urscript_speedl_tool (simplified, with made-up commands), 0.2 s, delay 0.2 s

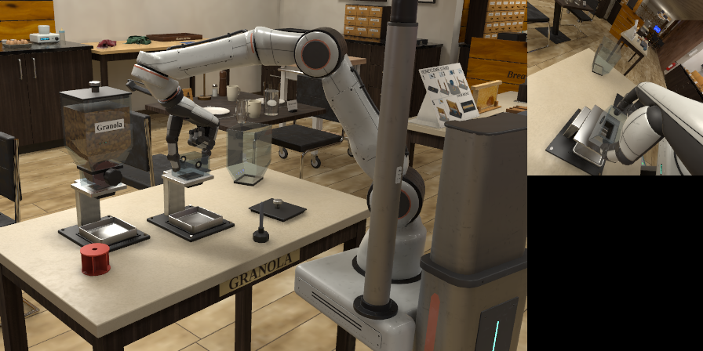R -183 471 1534, 0 100 -1, 69 1 72, 51, tips 22 17 177, 22 114 178, 9 65 89, -15 61 79, -31 59 72. Camera 1506, 1 31 95, 100 -3 0

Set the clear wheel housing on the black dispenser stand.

speedl(in_tool([0.000, 0.000, 0.000, 0.00, 0.00, 0.00]), a=5)
rq_move(158)
set_thumb([-0.014, -0.175, 0.030])
set_index([-0.016, 0.169, 0.029])
set_middle([0.000, 0.000, 0.000])
set_ring([0.000, 0.000, 0.000])
set_little([0.000, 0.000, 0.000])
